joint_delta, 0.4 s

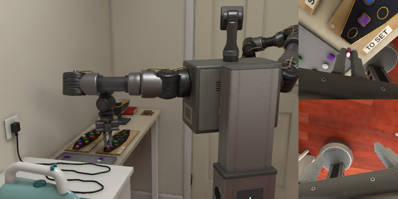R joints 122 39 -123 106 -73 21 153, 513 -319 223, 0 0 -100, 0 -100 0, 110. L joints 97 79 -112 120 -76 -7 -48, 353 492 61, 0 0 -100, 4 -100 0, 13. Torso joints 721. Base. Camera -1220 582 679, 95 -18 -24, -19 -98 -2

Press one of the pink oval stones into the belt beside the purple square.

L497463503449507516320487 B500500500
